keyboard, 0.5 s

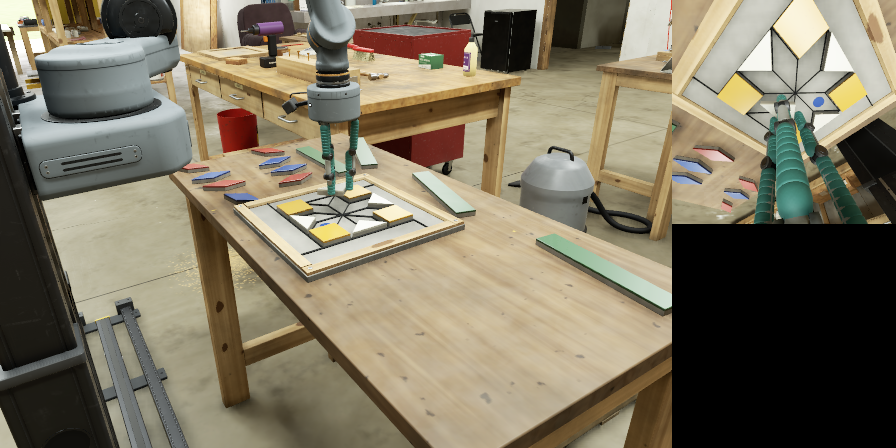R -13 380 990, 0 100 0, 48 0 -88, 32. Base. Camera 451, -2 43 90, 100 4 0

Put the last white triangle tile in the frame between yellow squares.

> a32 f11 w39 q1 x4
